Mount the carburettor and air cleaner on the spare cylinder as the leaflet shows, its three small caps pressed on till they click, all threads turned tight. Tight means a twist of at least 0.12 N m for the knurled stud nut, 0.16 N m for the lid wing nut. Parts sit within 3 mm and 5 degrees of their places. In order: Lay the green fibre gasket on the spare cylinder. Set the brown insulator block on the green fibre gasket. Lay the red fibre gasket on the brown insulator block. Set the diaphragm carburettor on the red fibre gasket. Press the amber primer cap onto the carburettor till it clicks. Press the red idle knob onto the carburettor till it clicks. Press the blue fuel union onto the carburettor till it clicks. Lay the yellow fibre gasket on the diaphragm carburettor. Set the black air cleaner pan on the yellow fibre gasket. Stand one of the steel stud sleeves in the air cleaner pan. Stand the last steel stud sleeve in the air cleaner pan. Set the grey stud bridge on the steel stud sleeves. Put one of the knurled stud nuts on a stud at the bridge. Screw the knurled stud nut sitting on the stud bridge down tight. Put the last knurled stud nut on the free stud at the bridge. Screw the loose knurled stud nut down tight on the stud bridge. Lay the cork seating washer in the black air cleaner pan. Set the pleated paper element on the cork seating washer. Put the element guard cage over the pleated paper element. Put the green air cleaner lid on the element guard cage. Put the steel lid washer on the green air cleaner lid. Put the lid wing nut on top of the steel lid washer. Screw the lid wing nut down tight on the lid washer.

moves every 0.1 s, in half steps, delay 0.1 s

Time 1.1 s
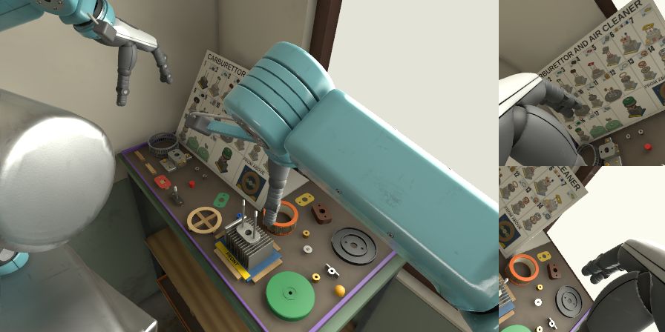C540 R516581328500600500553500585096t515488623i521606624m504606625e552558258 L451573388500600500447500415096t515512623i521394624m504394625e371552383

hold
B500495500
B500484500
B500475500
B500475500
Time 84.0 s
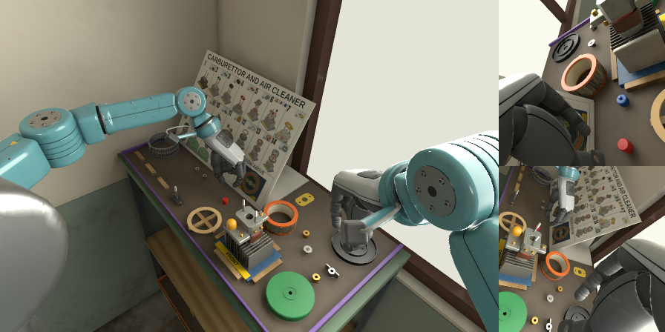C540 R535591318500600500484500599015t515526624i515568625m506543574e558580235 L491639395500600500407500536011t515471624i516434625m507457574e407594374

hold
L500500502
hold
L500500502
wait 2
L494526485
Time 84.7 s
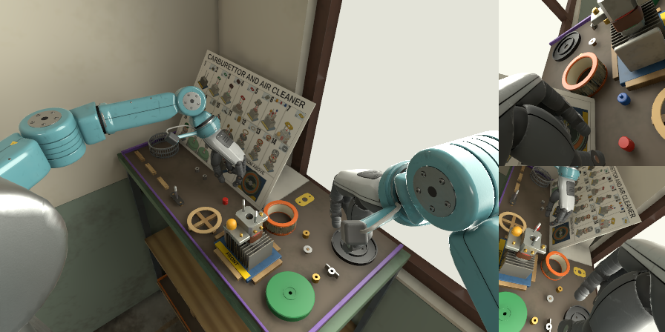C540 R535591318500600500484500599015t515526624i515568625m506543574e559580235 L491639396500600500407500536011t515471624i516434625m507457574e407594374

L490552473
L488556478
L494544485e480516503
L497526492e492506501
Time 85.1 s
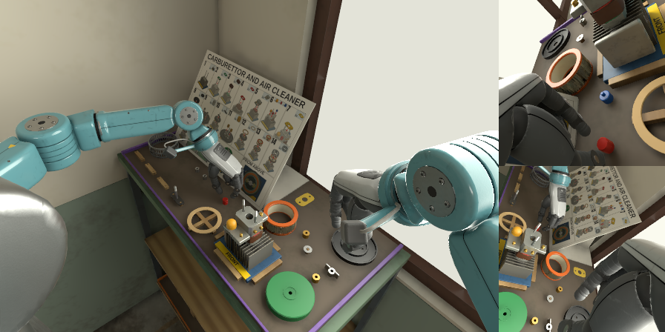C540 R535591318500600500484500599015t515526624i515568625m506543574e559580235 L489647392500600500407500536011t515471624i516434625m507457574e403598375

hold
L500500500
Lt500497500i500502500
Lt500495500i500504500
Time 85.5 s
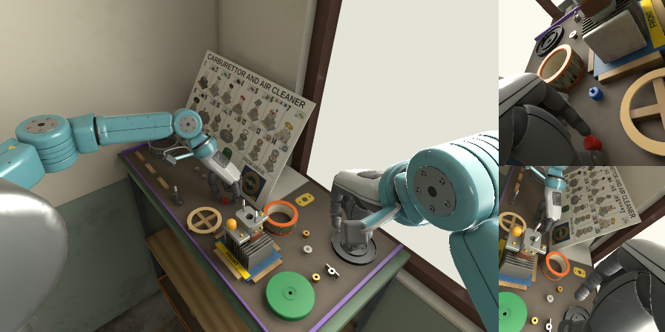C540 R535591318500600500485500599015t515526624i515568625m506543574e559580235 L489651391500600500407500536011t515471624i516434625m507457574e402598375

Li500504500
Lt500496500i500505500
Lt499496500i500505500
Li500505500
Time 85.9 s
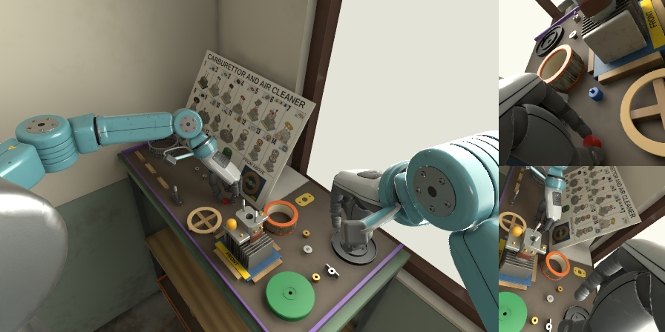C540 R535591318500600500484500599015t515526624i515568625m506543574e559580235 L489651391500600500407500536004t515467624i516439626m507457574e402598375

Lt500495498i501506498
Lt502488495i502512495m500500497
Lt503482493i503517493
Li503516494m500500497
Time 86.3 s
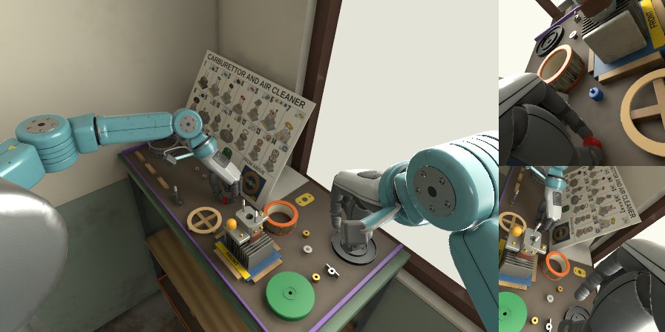C540 R535591318500600500484500599015t515526624i515568625m506543574e559580235 L489651391500600500407500536002t515466624i516441625m507457573e402598375

Lm500500497
Lt502483494m500500497
Lm500500497
L500496500
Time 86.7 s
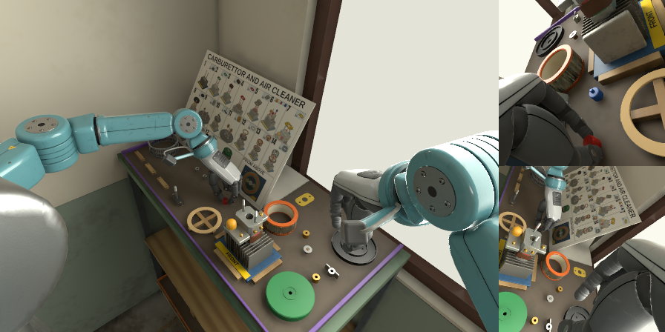C540 R535591318500600500484500599015t515526624i515568625m506543574e559580235 L489651391500600500407500536001t515465624i516441625m507456569e402598375

L500472500m500500497
L500444500500498498500
L501416494500496500500
L502398488500494500500m500500497e498442498
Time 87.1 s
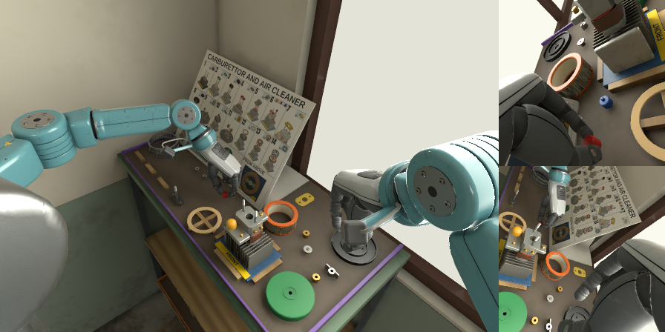C540 R535591318500600500484500599015t515526624i515568625m506543574e559580235 L489643391500600500406500535001t515465624i516441625m507456566e401596375

L506392475502494500500e495436495
L508394460502494500500e497440492
L513406439500494500500m500499499e500444490
L518420420500492500500e502446488
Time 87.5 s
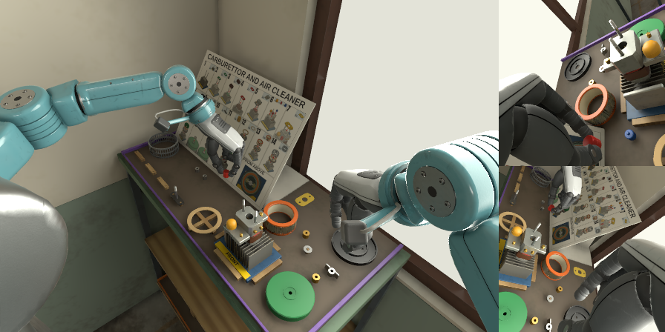C540 R535591318500600500485500599015t515526624i515568625m506543574e559580235 L490620384501600501405500531001t515465624i516441625m507456563e400583374

L521442405500492500500e504450485
L524462395500494500500e505454483
L523484391500494498500
R500502500 L523508391500494498500
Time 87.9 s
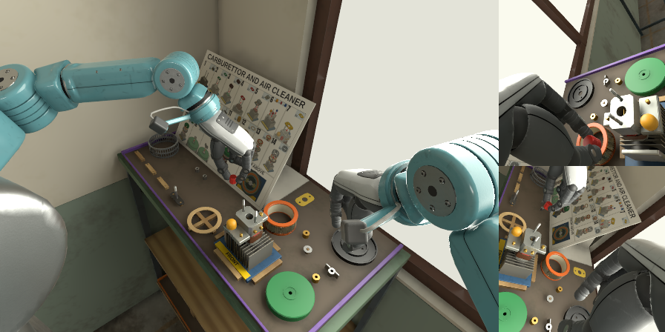C540 R535591318500600500484500599015t515526624i515568625m506543574e558579235 L495608363500600502403500525002t515465624i516441625m507455563e401572371

L518538410500492500500
L514560433500492500500
L509560464
L502550486500498498500e506508501
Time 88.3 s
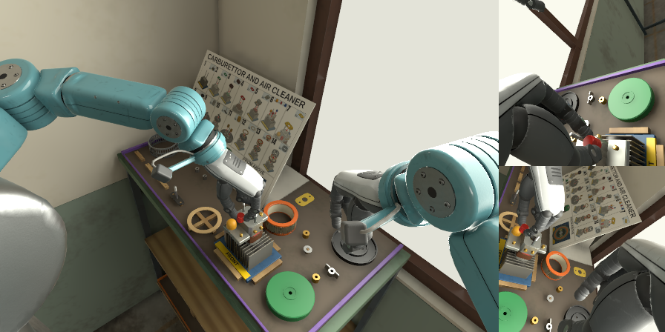C540 R535591318500600500484500599015t515526624i515568625m506543574e558579235 L499617345501600503402500520002t515465624i516441625m507455563e405569369

L500528498
L500508500t503483494
hold
hold
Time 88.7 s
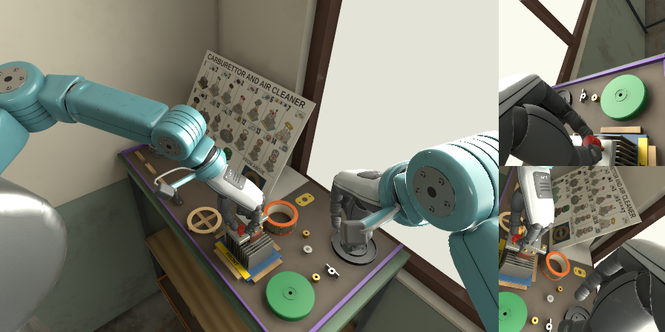C540 R535591318500600500485500599015t515526624i515568625m506543574e558580235 L499622344501600503402501519002t515465624i516441625m507455563e406570369

L500504502
L500508502500500502500
L500508500
L500508500
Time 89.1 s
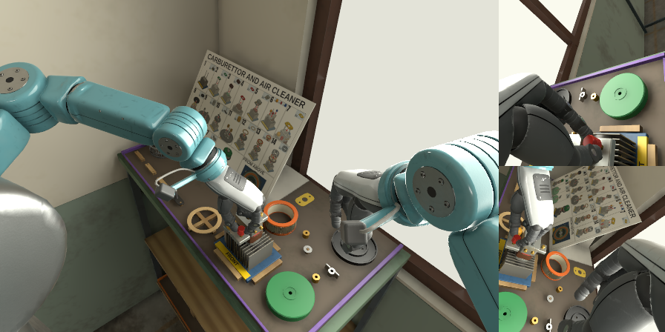C540 R535591318500600500484500599015t515526624i515568625m506543574e558580235 L499623345501600503402500520002t516465624i516441625m507455563e406570369

L500508500
L500508500
hold
hold
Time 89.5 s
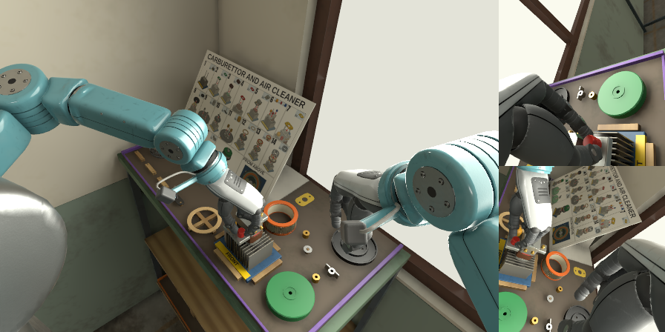C540 R535591318500600500484500599015t515526624i515568625m506543574e558580235 L499625345501600503402500520002t516465624i516441625m507455563e406571369

hold
Lt504475490i504525489
L500502500t505469485i505530484
L500506500502500498500t505468485i506531484
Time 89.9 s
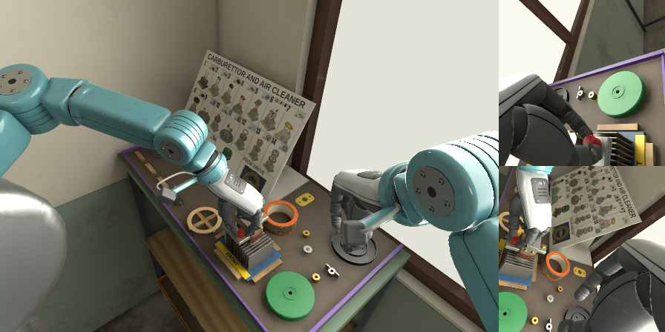C540 R535591318500600500484500599015t515526624i515568625m506543574e558580235 L499625345501600503402500520001t516464624i516441625m507455563e406571369

L500510500
L500512500
L500516500
L498520502
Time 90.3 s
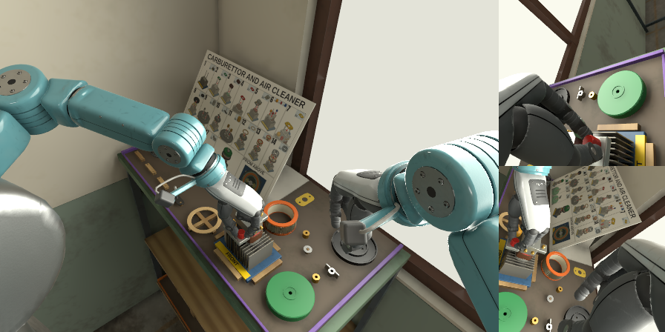C540 R535591317500600500484500599015t515526624i515568625m506543574e558579235 L499626345502600504402502520001t516464624i516442625m507455563e406571369

L498524502
L500524500
Lt503468485i506531484
L500516502
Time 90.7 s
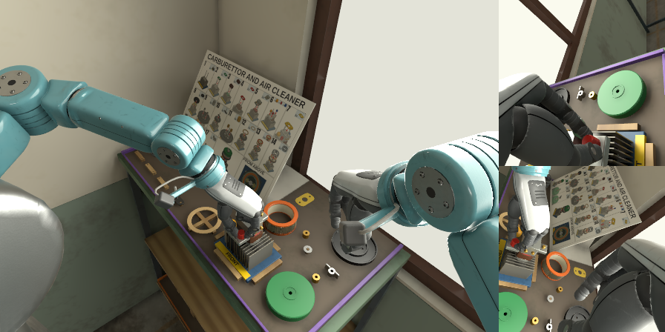C540 R535591317500600500484500599015t515526624i515568625m506543574e558580235 L499626345503600504402502519001t516464624i516442625m507455563e406572370

L500510502
L500504500
L498498500
L500492500
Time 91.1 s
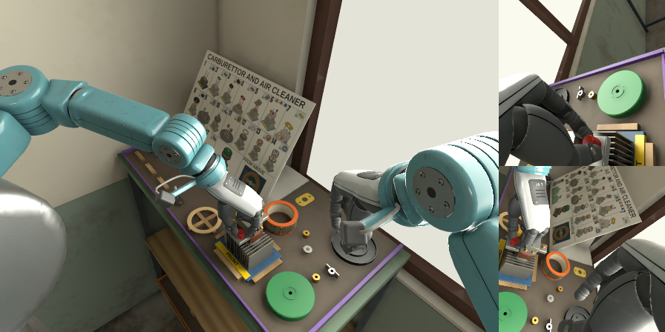C540 R535591318500600500485500599015t515526624i515568625m506543574e559580235 L499626345502600503402501519001t516464624i516442625m507455563e406572370

L500488500
hold
hold
hold
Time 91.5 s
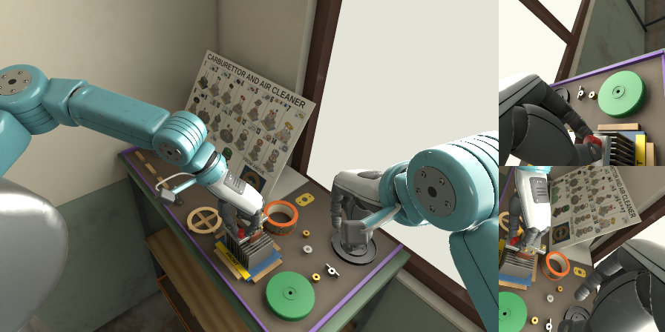C540 R535591318500600500485500599015t515526624i515568625m506543574e559580235 L499625345501600503402501520001t516464624i516441625m507455563e406571369

L500500500
L500506500t503476490i504525489
L500506500t501491497i501509497
L500504500t500501500i500499500
Lt500501500i500499500
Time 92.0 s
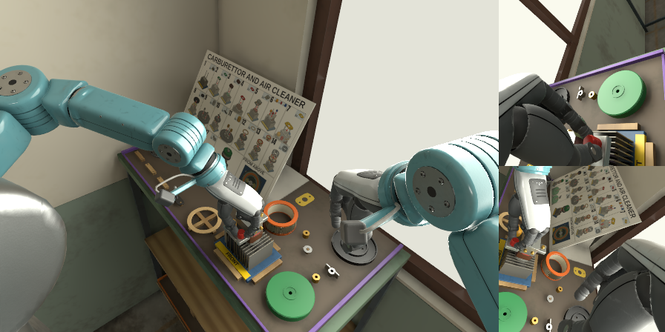C540 R535591318500600500484500599015t515526624i515568625m506543574e558579235 L499626345502600503402501519002t516465624i516441625m507455563e406572370

Lt500501500i500498500
Lt500502500i500498500
Lt500505500i500495500m500500502
Lt499506500i499495500m500502504
Lt500504500i499498500m500502507
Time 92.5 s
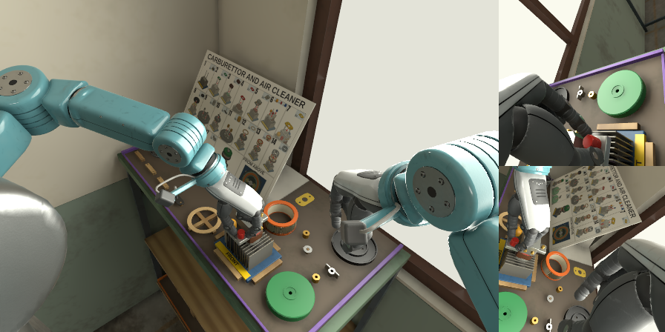C540 R535591318500600500484500599015t515526624i515568625m506543574e558580235 L499626345502600504402501520008t516469624i516436625m507456564e406572370

Lm499501507
L500496500m499500503
Re500502500 L500474500m500500502e497480494
L500450502m500500502
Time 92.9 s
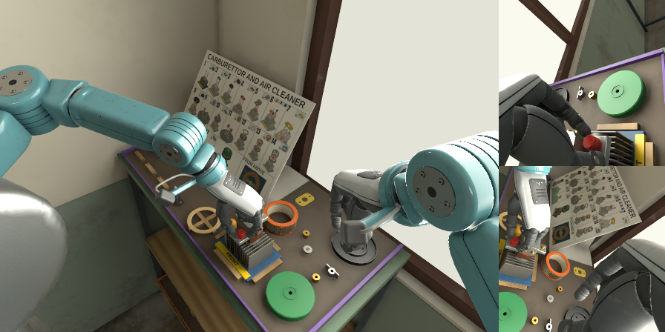C540 R535591318500600500485500599015t515526624i515568625m506543574e558580235 L499625345501600503402501520011t515472624i515435626m506457570e406572370

L501436508
L499434522i500499500m500500502
L501454559m500499502
L503482593498498500500
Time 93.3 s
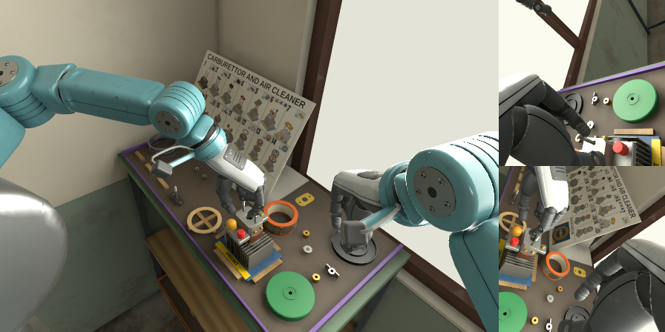C540 R535591318500600500485500599015t515526624i515568625m506543574e559580235 L499612348502600504402501520011t515472624i515434626m506458573e405567368

L501510611e502532514
L501528611498500502500i500501500e504538512
L501554597498500502500e510550513
L503576581e514554512
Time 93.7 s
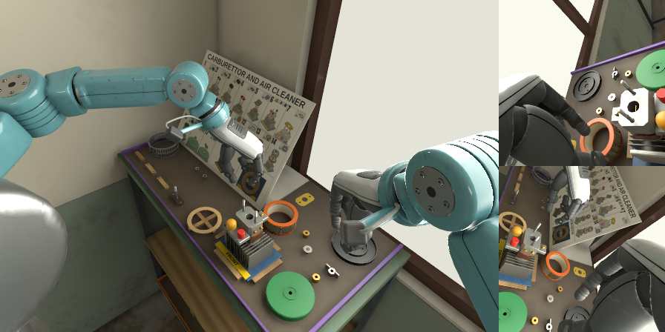C540 R535591318500600500485500599015t515526624i515568625m506543574e559580235 L499615371501600501402500519012t515472624i515434626m506457574e405574371

L501590559500500500500e508554511
L501594534498500500500e505552507
L501582516
L501562506
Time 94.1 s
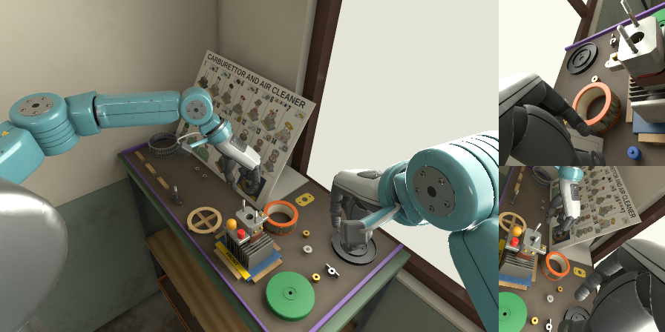C540 R535591318500600500484500599015t515526624i515568625m506543574e559580235 L499634382500600499402500519012t515472624i515434626m506457574e407586373

L500534502
hold
hold
hold
hold
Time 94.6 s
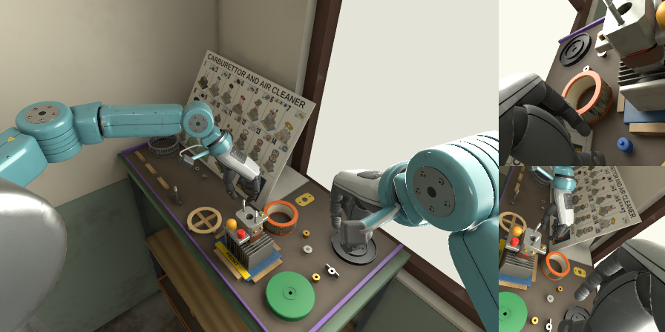C540 R535591318500600500484500599015t515526624i515568625m506543574e558580235 L500640382500600500402500519012t515472624i515434626m506457574e407590373

L498516490
L495532481
L494540477
L495538481
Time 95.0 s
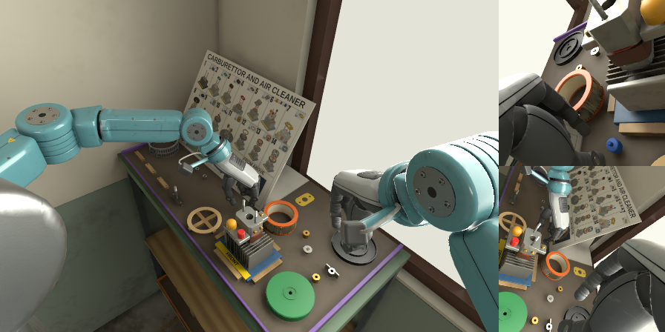C540 R535591318500600500484500599015t515526624i515568625m506543574e559580235 L499645380500600500402500519012t515472624i515434626m506457574e406591374

L498534486
L499528496e500506500
L500514500
hold
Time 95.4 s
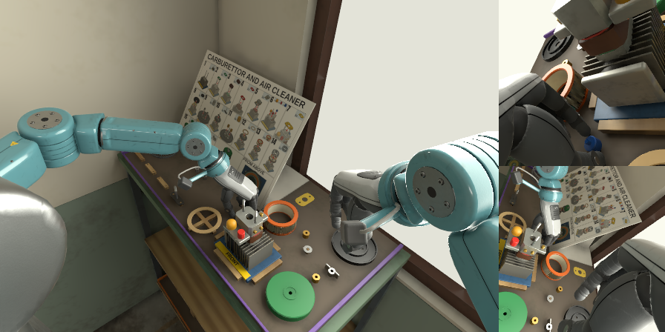C540 R535591318500600500485500599015t515526624i515568625m506543574e559580235 L498651378500600500402500519012t515472624i516434626m506457574e405594374

hold
Lt500496500i500505500
hold
Li500506500
Lt500496500i501506500
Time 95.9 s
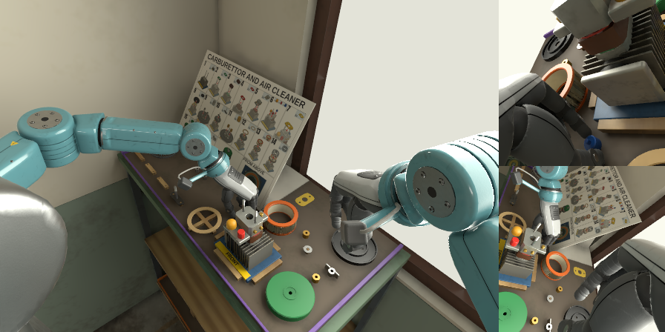C540 R535591318500600500485500599015t515526624i515568625m506543574e559580235 L498651378500600500402500519007t516469624i516438626m506457574e405594374

Li501506500
Lt499500500i500503499
Lt500494498i501509497m500500499
Lt501486495i502515494m500500497
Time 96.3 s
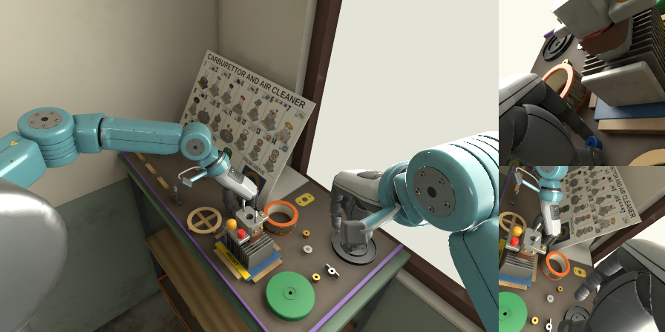C540 R535591318500600500484500599015t515526624i515568625m506543574e559580235 L498651378500600500402500519005t515469625i516441626m506457574e405594374

Lt502481493i503518493
Lm500500497
Lt502482494i503518493m500500497
Lm500500497
